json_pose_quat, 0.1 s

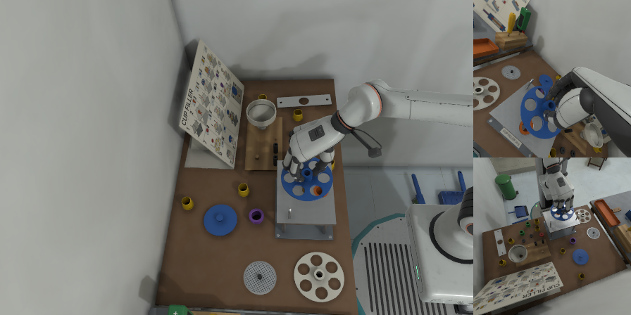R 525 -100 240, 2 1 -100, 97 23 2, 22, tips 21 44 176, 33 89 178, 8 87 178, -15 61 80, -32 60 72. Base. Camera 596 445 1173, 13 -53 -84, -99 -8 -10
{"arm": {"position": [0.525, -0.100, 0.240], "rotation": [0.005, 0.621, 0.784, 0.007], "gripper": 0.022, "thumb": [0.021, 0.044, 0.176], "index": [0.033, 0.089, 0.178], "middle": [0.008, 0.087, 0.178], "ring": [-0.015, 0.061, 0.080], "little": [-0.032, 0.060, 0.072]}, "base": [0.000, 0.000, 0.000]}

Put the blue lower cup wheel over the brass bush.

{"arm": {"position": [0.525, -0.100, 0.234], "rotation": [0.004, 0.622, 0.783, 0.008], "gripper": 0.007, "thumb": [0.021, 0.058, 0.172], "index": [0.032, 0.082, 0.176], "middle": [0.008, 0.080, 0.175], "little": [-0.031, 0.060, 0.073]}}
